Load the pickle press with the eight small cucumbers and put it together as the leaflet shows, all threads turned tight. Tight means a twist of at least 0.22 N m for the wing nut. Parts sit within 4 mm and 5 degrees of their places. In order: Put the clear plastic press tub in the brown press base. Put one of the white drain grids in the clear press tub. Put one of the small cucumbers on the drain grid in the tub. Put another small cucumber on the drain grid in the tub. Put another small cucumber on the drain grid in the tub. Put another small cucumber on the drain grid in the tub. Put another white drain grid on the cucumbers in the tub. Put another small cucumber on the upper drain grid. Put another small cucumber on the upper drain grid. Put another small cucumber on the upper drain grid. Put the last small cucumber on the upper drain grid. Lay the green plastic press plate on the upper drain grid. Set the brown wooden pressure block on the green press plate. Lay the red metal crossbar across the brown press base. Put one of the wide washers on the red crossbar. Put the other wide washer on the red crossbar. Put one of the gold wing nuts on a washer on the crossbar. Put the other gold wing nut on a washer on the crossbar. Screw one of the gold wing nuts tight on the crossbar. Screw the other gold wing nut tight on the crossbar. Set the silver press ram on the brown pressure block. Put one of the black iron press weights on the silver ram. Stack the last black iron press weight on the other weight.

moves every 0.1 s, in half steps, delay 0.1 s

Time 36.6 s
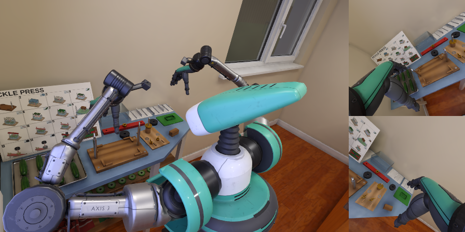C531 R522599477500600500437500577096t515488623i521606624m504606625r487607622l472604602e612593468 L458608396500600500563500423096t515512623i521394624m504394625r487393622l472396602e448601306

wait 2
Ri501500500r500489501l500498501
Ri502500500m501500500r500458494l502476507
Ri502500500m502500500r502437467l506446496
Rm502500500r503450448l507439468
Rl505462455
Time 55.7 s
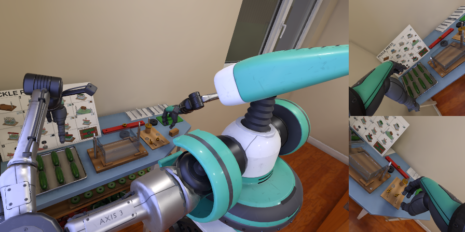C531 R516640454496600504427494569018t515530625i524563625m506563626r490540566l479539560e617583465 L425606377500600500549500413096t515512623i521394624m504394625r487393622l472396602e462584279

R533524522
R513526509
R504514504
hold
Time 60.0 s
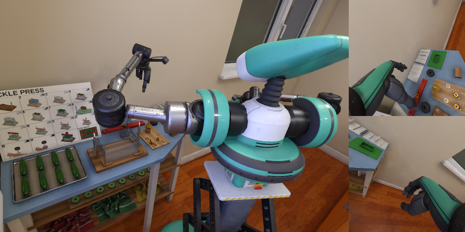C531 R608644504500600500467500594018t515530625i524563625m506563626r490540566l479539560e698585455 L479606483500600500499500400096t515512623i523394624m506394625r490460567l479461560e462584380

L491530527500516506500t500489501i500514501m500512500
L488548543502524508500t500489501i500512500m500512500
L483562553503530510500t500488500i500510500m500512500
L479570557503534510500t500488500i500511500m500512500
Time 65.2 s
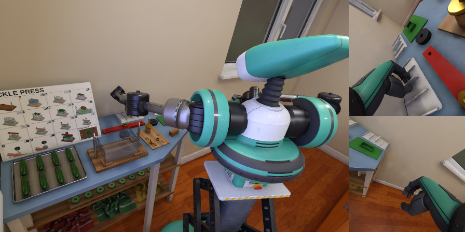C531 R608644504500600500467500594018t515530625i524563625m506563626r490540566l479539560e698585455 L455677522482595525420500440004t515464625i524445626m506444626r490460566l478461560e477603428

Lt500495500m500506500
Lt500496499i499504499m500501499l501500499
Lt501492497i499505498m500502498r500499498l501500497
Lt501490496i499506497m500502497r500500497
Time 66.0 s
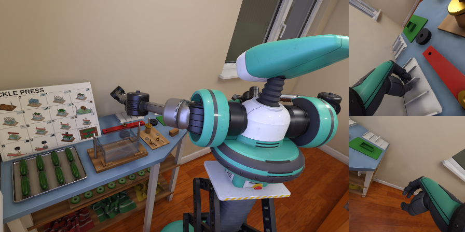C531 R608644504500600500467500594018t515530625i524563625m506563626r490540566l479539560e698585455 L455677522482595525420500440000t515462625i525448626m507447625r491460562l480461555e477604428

Lr500500497l500500498
hold
hold
L500476500r499499498l500499498
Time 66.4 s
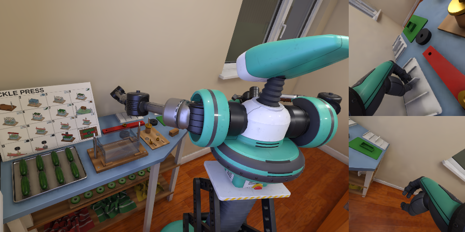C531 R608644504500600500467500594018t515530625i524563625m506563626r490540566l479539560e698585455 L455677522482595525420500440000t515462625i525448626m507447625r491460559l479461553e477603428

L500452500
L500428500
L500412500
L500406500t502489496r500498499l500499499
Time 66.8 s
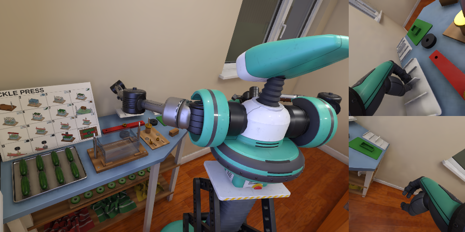C531 R608644504500600500467500594018t515530625i524563625m506563626r490540566l479539560e698585455 L455665522482595525420500440000t515462625i525449626m507447626r490459557l479460552e474599425

L502406500
L502408500
L500408498e491460490
L500408498e496460494
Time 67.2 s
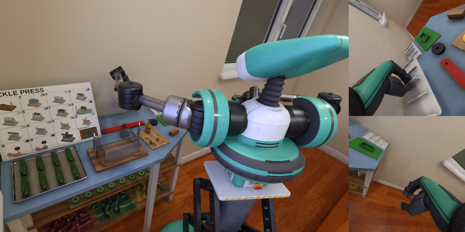C531 R608644504500600500467500594018t515530625i524563625m506563626r490540566l479539560e698585455 L455645522482595525420500440000t516462625i525449626m507447626r490458556l478459551e471591421

L500406500e500464498
L502406500
L502412492
L506422470
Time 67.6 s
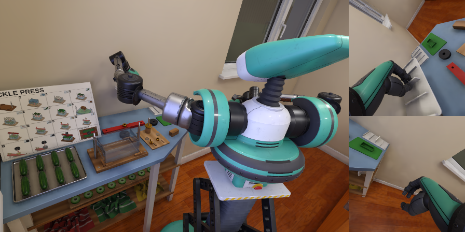C531 R608644504500600500467500594018t515530625i524563625m506563626r490540566l479539560e698585455 L455625522482595525420500440000t516462625i525448626m507447626r490458556l478459551e470583420

L511436441
L511462413
L515486401
L513498417
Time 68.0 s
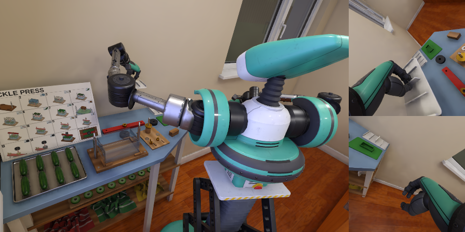C531 R608644504500600500467500594018t515530625i524563625m506563626r490540566l479539560e698585455 L457615508481595525420500440000t516462625i525449626m507447626r490458556l478459551e465581408

L511502441
L506502472
hold
L502500500
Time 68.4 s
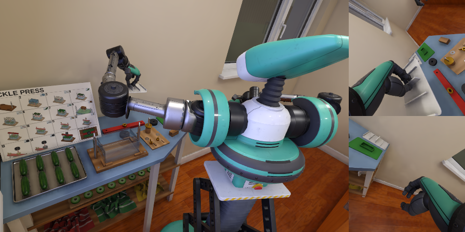C531 R608644504500600500467500594018t515530625i524563625m506563626r490540566l479539560e698585455 L459614497481595525420500440000t516462625i525448626m507447626r490458556l478459551e462583393

hold
hold
hold
B500500503
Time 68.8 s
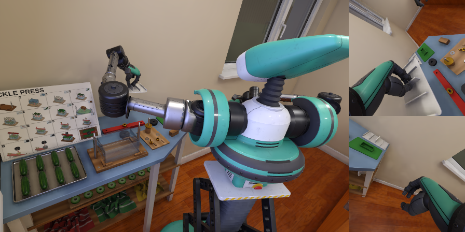C531 R608644504500600500467500594018t515530625i524563625m506563626r490540566l479539560e698585455 L459615497482595525420500440000t516462625i525448626m507447626r490458556l478459551e462583393

B501500510
B503500522
Lt503488497i497507498r500499500 B505501533
B507501544
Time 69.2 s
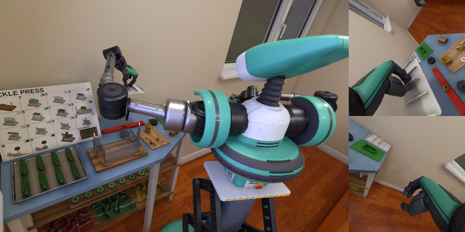C531 R602644506500600500463500593018t515530625i524563625m506563626r490540566l479539560e695585459 L454615492481595524423500437000t516462625i525448626m507447626r490458556l478459551e462583390

B508501553
B509501562
B509502569
B510502574
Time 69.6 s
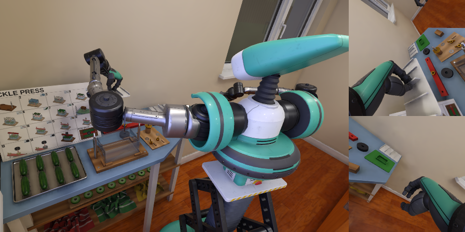C531 R581644509500600500448500585018t515530625i524563625m506563626r490540566l479539560e682585477 L437615471477595520434500425000t516463625i523449626m507447626r490457556l478459551e462583373

B510502577
B511502578
B511502578
B511501577
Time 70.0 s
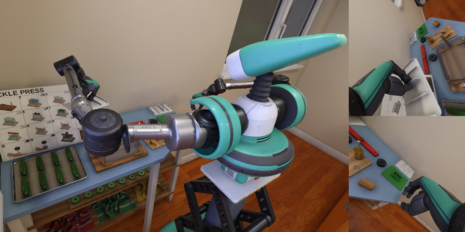C531 R552644508500600500430500571018t515530625i524563625m506563626r490540566l479539560e657585500 L420615438473595515453500412000t516463625i523449626m507447626r490457556l478459551e467583348

Lt503488496i499505498 B510501573
B509501567
B508502559
B507501551
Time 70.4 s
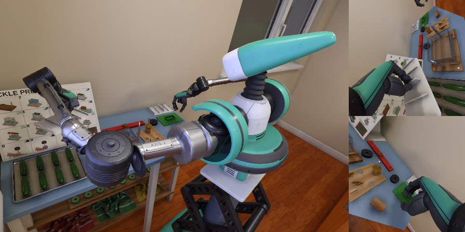C531 R526644501500600500416500554018t515530625i524563625m506563626r490540566l479539560e630585516 L412615404471595509473500404000t515463625i524450626m507447626r490457556l478459551e477583326

B506501542
B505501531
B503500519
hold
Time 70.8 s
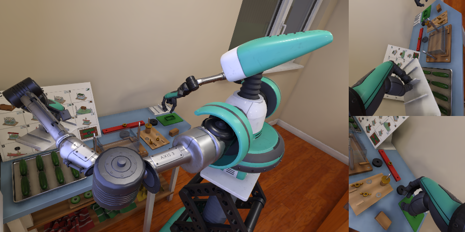C531 R512644495500600500410500545018t515530625i524563625m506563626r490540566l479539560e612585522 L410615386470595505484500401000t515463625i524450626m507447626r490457556l478459551e485583314

hold
hold
hold
hold
